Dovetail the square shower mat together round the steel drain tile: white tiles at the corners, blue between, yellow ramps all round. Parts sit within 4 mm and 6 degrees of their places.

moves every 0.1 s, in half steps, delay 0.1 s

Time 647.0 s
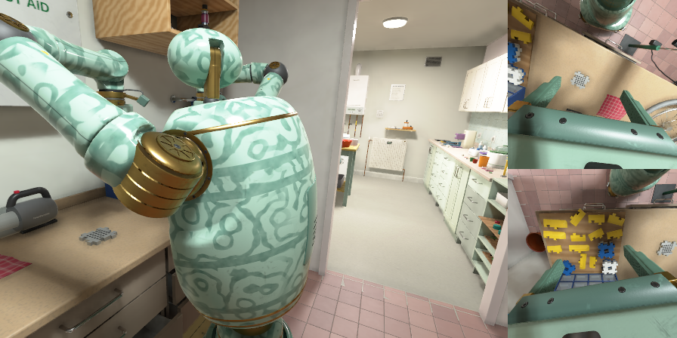C514 R450533530500600501478501402110e519473513 L406538432500600500479500402110e403483359

hold
B500498497
B501492489
R502500501 B501484478
L502500505 B502476466
B502469456
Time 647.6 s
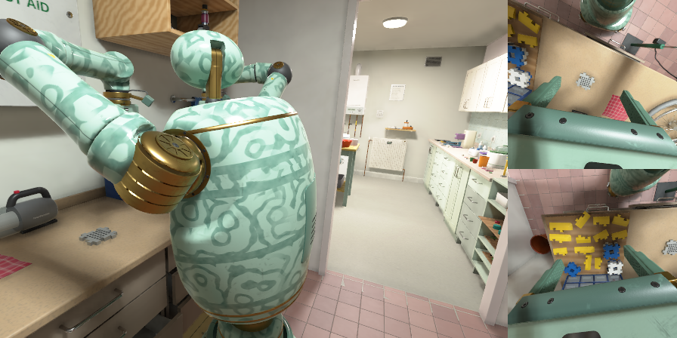C514 R459533539500600501472501404110e527473517 L409538444500600501473501404110e402484371

B502462446
B502457439
B502453432
B502448426
B502446423
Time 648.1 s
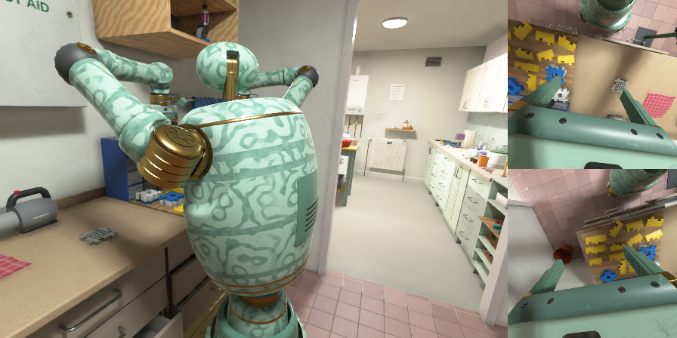C514 R498533569501600501450501413110e560473532 L428538488500600500451500413110e404484419

B501445421
B501445421
B502445422
B502447425
B502451431
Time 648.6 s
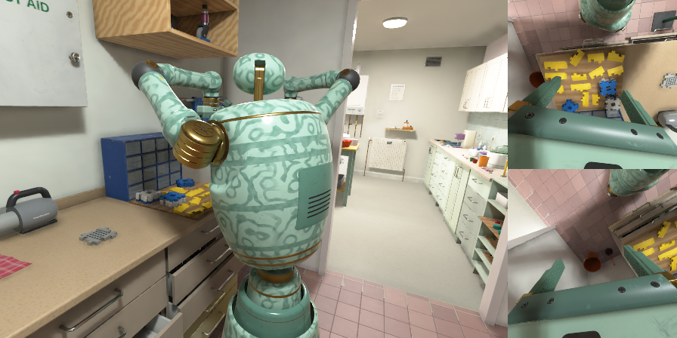C514 R556533592500600500427501431110e604473538 L465538535500600500428500431110e422483475

B502456438
B502461445
B502468454
B502475464
B501482474
